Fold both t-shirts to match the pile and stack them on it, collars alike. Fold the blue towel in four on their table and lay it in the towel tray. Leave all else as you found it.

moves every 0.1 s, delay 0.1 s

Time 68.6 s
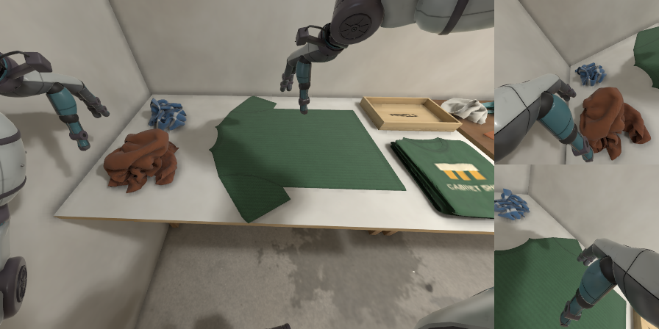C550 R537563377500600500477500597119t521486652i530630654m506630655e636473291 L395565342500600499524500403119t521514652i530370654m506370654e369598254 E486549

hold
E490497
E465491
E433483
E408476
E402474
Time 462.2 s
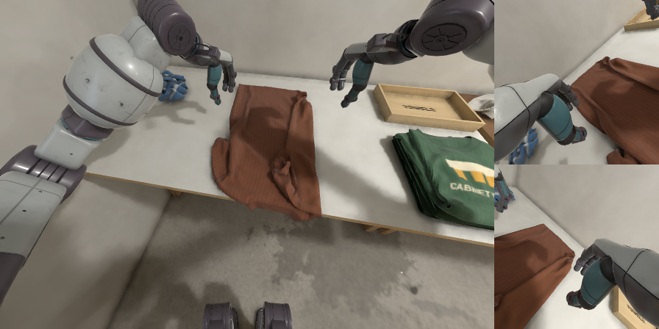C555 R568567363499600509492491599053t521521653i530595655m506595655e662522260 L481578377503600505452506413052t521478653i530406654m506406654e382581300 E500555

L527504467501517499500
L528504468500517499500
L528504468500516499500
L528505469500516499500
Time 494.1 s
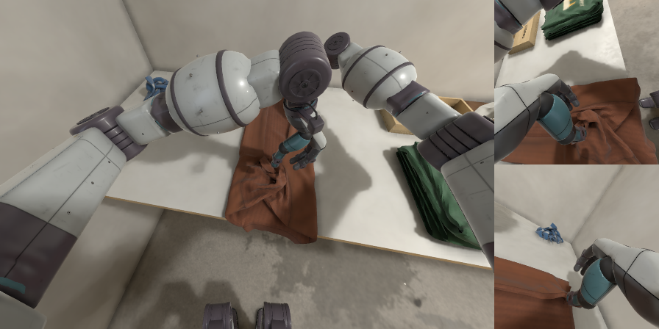C555 R531594428461590520422456544053t521522653i530594654m506594655e620561306 L526590321463592489412462472052t521478653i530406654m506406654e417568322 E500555

R516488491496513495500 L489480532503489494500
R516488492497513495500 L487482535503489494500
R516490492496513495500 L486484537503489494500
R515492492496514495500 L485486539503489494500
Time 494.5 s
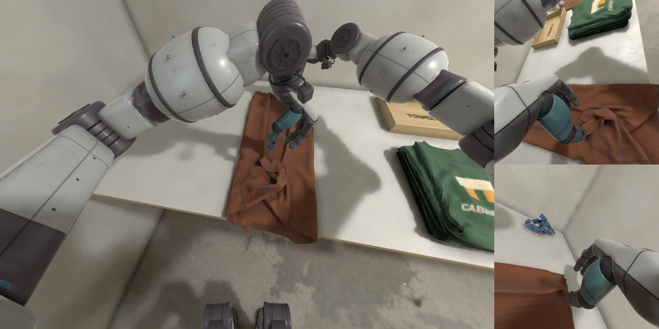C555 R538589425471593522429464560053t521522653i530594654m506594655e630550301 L522582334473595487415470457052t521478653i530406654m506406654e409566321 E500555

R515493492496514495500 L485489541503489495500
R515495491496513495500 L486491541504489495500
R515497491496513495500e511479493 L487494540504489495500
R515499491495514496500 L488496538504489495500e488498496
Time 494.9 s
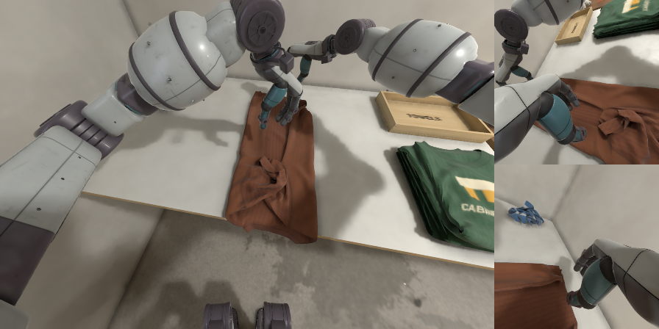C555 R545587421482596521440472575053t521522653i530594654m506594655e636541297 L517578351483598488421479443052t521478653i530406654m506406654e404565319 E500555

R514498491495514497500 L490499538504488496500e491498497
R514499490495514498500 L491500539504488497500
R515500489496514498500 L492502540504488497500e501506498
R515500489495514498500 L492503540505488497500e504510498
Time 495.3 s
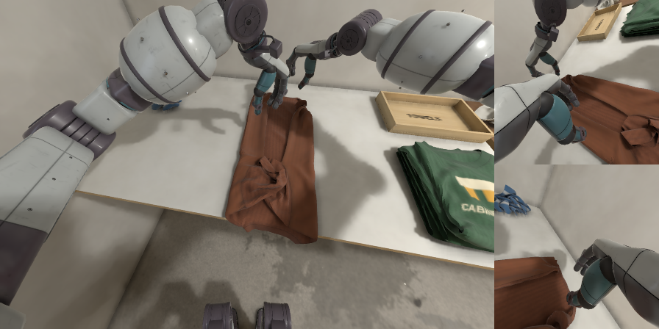C555 R551586417489598517456480587053t521522653i530594654m506594655e640536294 L513577367490599490431485429052t521478653i530406654m506406654e402565319 E500555

R514500489495514498500 L493504540505488497500e504508499
R514500489495514498500 L493505540505488498500e504503501
R513500489495514498500 L493506542505488498500e505501502
R513500489495514498500 L494508542505488498500e506502502
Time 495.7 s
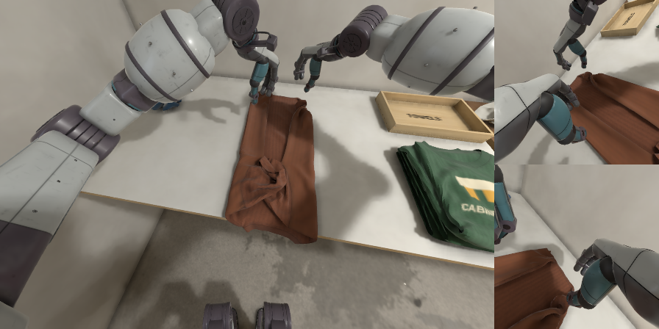C555 R557586412495599512474487596053t521522653i530594654m506594655e642535292 L510579384495600494444492418052t521478653i530406654m506406654e404567319 E500555

R512502488495514498500 L494510542505488498500e508503502
R512502488495513499500 L495511540505488498500e508503502
R510502489496511499500 L496511536504489498500
R509502491496510498500 L497511530504491498500
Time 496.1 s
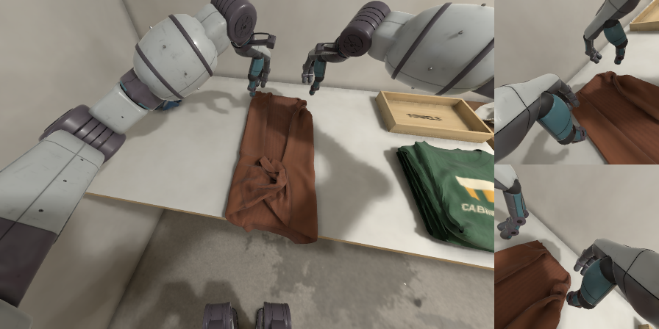C555 R562587408498600507491492599053t521522653i530594654m506594655e643533291 L507582399498600498457497410052t521478653i530406654m506406654e407567319 E500555

R507501493497508498500 L498509524503493498500
R505500495498506499500 L498508519503495499500
R503500496499504499500 L499505513502497499500
R502501498499502500500 L500504507502498500500
